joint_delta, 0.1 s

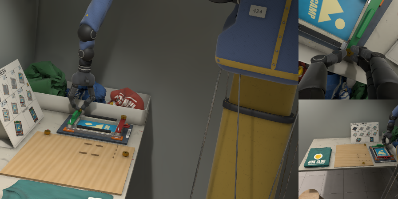R joints 63 112 -127 107 -28 -5 128, 89 -813 75, 0 0 -100, 64 -77 0, 9, tips 0 -16 175, 15 16 176, -15 17 178. Torso joints 947. Camera 2032 233 803, -90 -33 -28, -38 91 15

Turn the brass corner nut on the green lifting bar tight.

R504500495497505505512491t500520491i500485494m500479491
